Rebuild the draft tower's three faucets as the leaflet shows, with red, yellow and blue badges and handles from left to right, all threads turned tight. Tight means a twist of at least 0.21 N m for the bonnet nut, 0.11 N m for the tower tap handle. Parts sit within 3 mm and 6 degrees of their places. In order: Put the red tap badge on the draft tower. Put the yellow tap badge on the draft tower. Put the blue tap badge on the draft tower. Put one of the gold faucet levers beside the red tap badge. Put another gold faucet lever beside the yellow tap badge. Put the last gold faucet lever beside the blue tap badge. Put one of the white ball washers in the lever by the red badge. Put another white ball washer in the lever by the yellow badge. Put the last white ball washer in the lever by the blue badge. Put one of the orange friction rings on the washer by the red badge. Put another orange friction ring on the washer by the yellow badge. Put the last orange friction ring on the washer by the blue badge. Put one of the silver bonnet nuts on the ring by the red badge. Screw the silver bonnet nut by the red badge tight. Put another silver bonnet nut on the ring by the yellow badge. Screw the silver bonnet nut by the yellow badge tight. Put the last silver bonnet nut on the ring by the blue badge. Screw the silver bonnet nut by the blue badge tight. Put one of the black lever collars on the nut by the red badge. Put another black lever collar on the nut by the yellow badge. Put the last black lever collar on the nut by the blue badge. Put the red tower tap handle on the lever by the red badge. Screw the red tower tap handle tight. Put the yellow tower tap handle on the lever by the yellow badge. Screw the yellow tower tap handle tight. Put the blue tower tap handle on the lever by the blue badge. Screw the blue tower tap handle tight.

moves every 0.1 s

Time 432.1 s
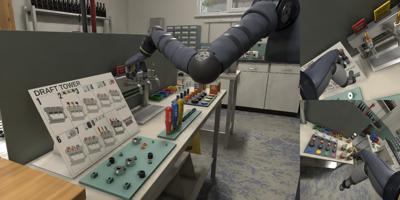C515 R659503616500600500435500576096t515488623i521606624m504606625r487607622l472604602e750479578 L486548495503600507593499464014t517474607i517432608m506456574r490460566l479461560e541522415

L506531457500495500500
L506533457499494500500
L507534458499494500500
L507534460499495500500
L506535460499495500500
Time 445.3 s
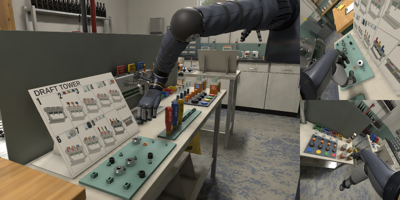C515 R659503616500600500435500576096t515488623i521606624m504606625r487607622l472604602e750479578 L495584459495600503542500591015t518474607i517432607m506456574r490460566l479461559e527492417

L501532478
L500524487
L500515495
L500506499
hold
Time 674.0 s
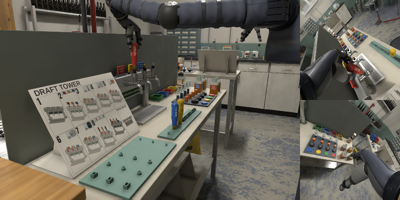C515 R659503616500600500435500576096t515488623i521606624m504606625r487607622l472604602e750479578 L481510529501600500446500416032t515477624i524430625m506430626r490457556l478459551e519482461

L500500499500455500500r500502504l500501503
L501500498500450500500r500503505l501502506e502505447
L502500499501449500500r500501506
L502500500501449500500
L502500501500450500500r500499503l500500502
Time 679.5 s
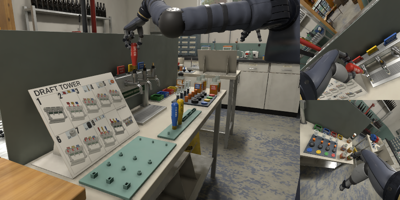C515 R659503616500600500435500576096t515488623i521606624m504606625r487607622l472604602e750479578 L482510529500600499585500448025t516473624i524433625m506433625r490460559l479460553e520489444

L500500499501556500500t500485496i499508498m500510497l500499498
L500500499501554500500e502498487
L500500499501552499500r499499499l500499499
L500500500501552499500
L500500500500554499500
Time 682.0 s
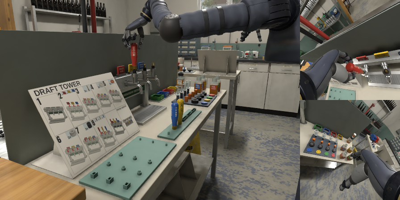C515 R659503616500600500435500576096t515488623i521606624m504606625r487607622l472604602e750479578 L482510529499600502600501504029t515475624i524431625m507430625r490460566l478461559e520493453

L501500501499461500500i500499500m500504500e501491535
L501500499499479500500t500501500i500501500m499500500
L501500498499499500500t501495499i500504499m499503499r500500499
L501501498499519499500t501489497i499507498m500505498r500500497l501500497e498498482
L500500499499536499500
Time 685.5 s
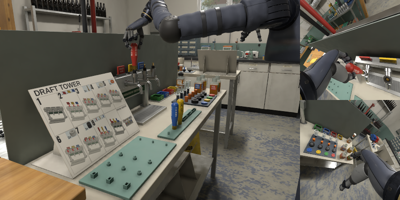C515 R659503616500600500435500576096t515488623i521606624m504606625r487607622l472604602e750479578 L482510529499600501597501526028t515475624i524432625m507432625r490460566l478461560e521493460

L501500500499489499500t502484496i499506498m499509497r500500497l501500497
Lt502483495i499508498m499510496r500500497
Lr500500497l501499497
Lm500510497r500500497
L501499499500506500500t501487497i499506499m500509498r500500497l500500498
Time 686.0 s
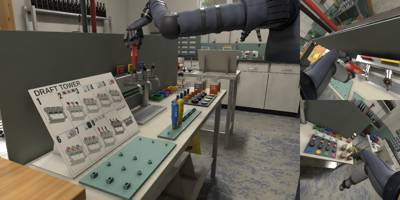C515 R659503616500600500435500576096t515488623i521606624m504606625r487607622l472604602e750479578 L482510529500600500595500530025t515473624i524433625m506433625r490460561l479460555e520490462

L501499499500518500500t501490497i499505499m500507498r500500497l500500498
L500500499500531500500l500500498
L500500499500541500500r500499497l500499498
L500500499500546500500t500488498l500499498e500497461
L500500499500548499500t499487497i499506499m500508498
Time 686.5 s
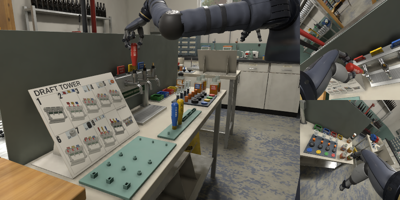C515 R659503616500600500435500576096t515488623i521606624m504606625r487607622l472604602e750479578 L482510529499600500594500465025t516473624i523432625m506433625r490459557l479459552e520491447

L500500499501548499500t499485496i499507498m500508497r499499499l500499499
L500500500501548499500t499484495i499508498m500509496
L500500500501548500500r500499499
L500500500501548500500m500509497r500498499
L499500500501548499500
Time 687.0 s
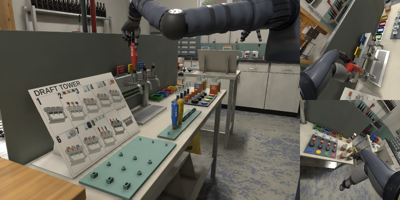C515 R659503616500600500435500576096t515488623i521606624m504606625r487607622l472604602e750479578 L482510528500600500533500405025t515473624i523433625m506433625r490457556l478458551e521491438

L499500500500548500500
L500500500501544500500
L500500501501537500500
L500500501500526500500t500492498i500504499m500505498
L500499500500513500500t500499500i500499500m500499500
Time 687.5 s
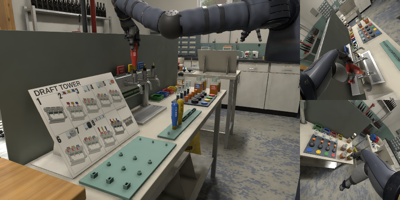C515 R659503616500600500435500576096t515488623i521606624m504606625r487607622l472604602e750479578 L482510529501600501471501404025t515473624i523433625m506434625r490457556l478458551e519490451

L500500500500502501500t500501500i500498500m500498500
L501500500499494501500t500502500i500497500m500497500
L500500499499481500500t500503500i500496500m500496500
L500500499500465500500t500503500m500496500e502503468
L501500499500454500500t500503500m500497500r500501501l500501501
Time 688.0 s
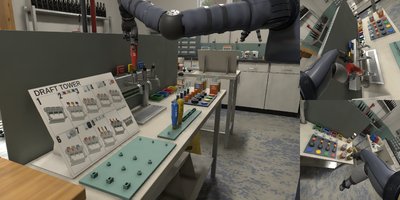C515 R659503616500600500435500576096t515488623i521606624m504606625r487607622l472604602e750479578 L482510529501600500504500400035t515478624i524428625m506428625r490457556l478458551e520491445

L502500499500451500500m500498500r500500503l500500503
L501499500500450500500i500499500r500501504l500501504
L501500501500449500500t500501500r500503505
L500500501500449500500r500502505l501502504
L500500501500450500500r500501505
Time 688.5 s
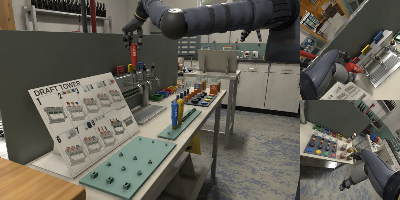C515 R659503616500600500435500576096t515488623i521606624m504606625r487607622l472604602e750479578 L482510528500600500577500436038t515479624i524427625m506427625r490460562l478460556e520490439

L500499501500450501500t500495500i500504500m500505500r500500504l501501504
L501500501500449501500e497497539
L501500501500452500500i500504500m500505500l500500501
L501499501499457499500t500496500i500504500m500505500
L501500500499469499500t500496500i500504500m500505500
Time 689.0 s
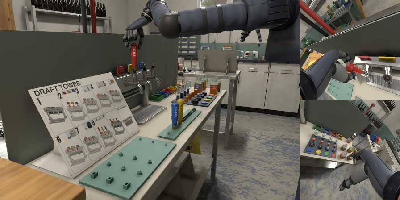C515 R659503616500600500435500576096t515488623i521606624m504606625r487607622l472604602e750479578 L482510529499600501598501517028t515475624i524431625m506432626r490460566l479461560e520490457

L501501500499484500500t500501500i500499500m500501499
L501501499499501500500t501494499i500502500m500505498r500500499l500500499
L501500499499517499500t502487497i499505499m500507497r500500497l501500497
L500500499499531499500t502483495i499508498m500509496
L500500499500541499500m500509497r500500497l501499497e499499462
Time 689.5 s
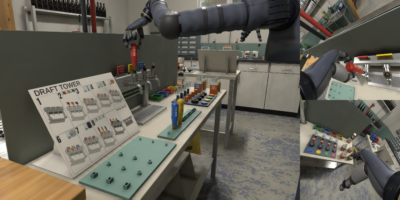C515 R659503616500600500435500576096t515488623i521606624m504606625r487607622l472604602e750479578 L482510529499600500600501499025t516472624i524432625m506433625r490460563l479461557e520490455

L500500499500546500500t500484496i499509498m500510497r500500497
L500500499501548500500r500500497l500500498
L500500499501548499500r500500497l500500498
L500500500500548499500r500500497l500500498
L500500500500548500500
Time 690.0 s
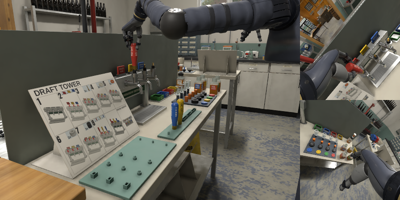C515 R659503616500600500435500576096t515488623i521606624m504606625r487607622l472604602e750479578 L482510529500600499563500423025t516473624i524433625m506433625r490460559l479460553e520490439

L500500500501548500500t499484495r500499498l500499498
L500500500501548499500
L499500500501548499500
L500500500501544500500r499499499l500499499
L500500500500537500500
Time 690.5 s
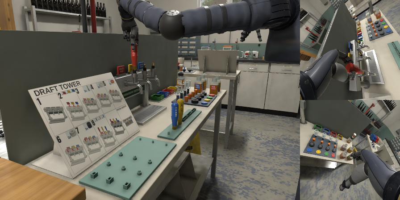C515 R659503616500600500435500576096t515488623i521606624m504606625r487607622l472604602e750479578 L482510529501600501485501401025t515473624i524433625m506433625r490459557l478459551e520491446

L500500500500526500500t500491498i499504499m500505499
L500500500500513500500t501500500i500499500m500500501r501501501l500501501
L500500500500494501500t500501500i500498500m500498500e500498491
L500500499499472501500t500502500i500497500m500497500
L501500498500456500500t500503500i500496500m500496499
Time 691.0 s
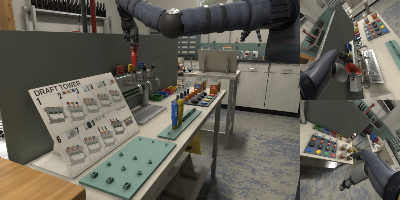C515 R659503616500600500435500576096t515488623i521606624m504606625r487607622l472604602e750479578 L482510528500600500494500400030t515475624i524430625m506431626r491460558l478459552e520490447

L501500499500450500500t500505500i500495500m500495500r500500502l501500501
L501500500500450500500i500497500r499500504l501501504
L501500501501450500500m500498500r499501504l500501503
L501500502501449500500r500502503
L501499502500449500500r500500502l500500502
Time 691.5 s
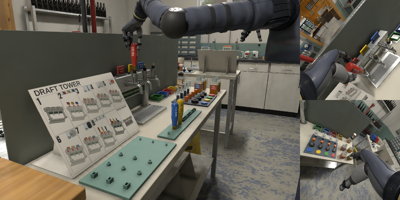C515 R659503616500600500435500576096t515488623i521606624m504606625r487607622l472604602e750479578 L482511528500600501570500429039t515480624i524427625m506426626r490461562l478460555e521490438

L501499501500449500500t500494500i500505500m500506500r500499504l501500504
L501500501500449500500
L501500501499449500500i500505500m500506500e498497542
L500500501499449500500t500496500i500505500m500501500
L501499501499460500500t500496500i500501500
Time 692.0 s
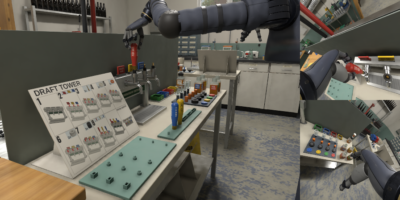C515 R659503616500600500435500576096t515488623i521606624m504606625r487607622l472604602e750479578 L482510529499600501598501521028t515474625i524432626m506431626r490460566l479461559e520489456

L502500500499480500500t501497499i500501500m500503499
L501500499t501492498i499504499m500507498r500500498l500500498
L501500498499499499500t501490497i499507498m500510497r500500497
Lm500508497r500500497l501500497
Lt500488497i499507498m499508497r500500497
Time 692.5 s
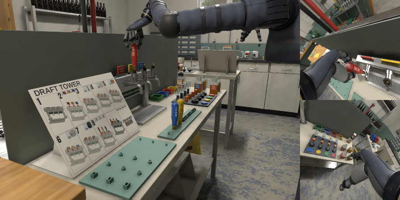C515 R659503616500600500435500576096t515488623i521606624m504606625r487607622l472604602e750479578 L482510529499600500595501532025t516473624i524433625m507433626r490460563l479460557e520489462

L501500500500507500500t500485496i499507498m499509497r500500497l501500498
L501499499500519500500r500500497l500500498
L501500498500532499500t500487496m500508497r500500497l500500498
L501500498500541499500t500490497i499506498m500507497l500500498
L501500499500547500500t499488497m500508497r500499497l500499498e501499458
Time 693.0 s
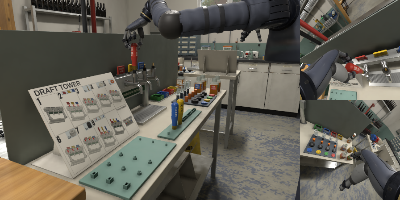C515 R659503616500600500435500576096t515488623i521606624m504606625r487607622l472604602e750479578 L482511529500600500600500491025t516472624i524433625m506433625r490460559l479460554e519490451

L501500499501549500500t499486496i498507498m500509497l500499498
L500500499501549499500t499485496
L500499499500549499500r499499499l500499499
L500500499501549500500i499508498
L499500499501549500500
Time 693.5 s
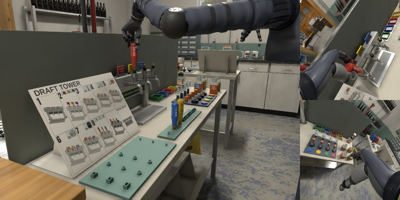C515 R659503616500600500435500576096t515488623i521606624m504606625r487607622l472604602e750479578 L482511529500600500547500412024t516472624i523433625m506433625r490459557l478459551e521490438

L499499499501549500500r500498499
L499500500501549499500
L499500500501545499500
L500499501501538500500
L500499501500526501500t500492498i500504499m500505498
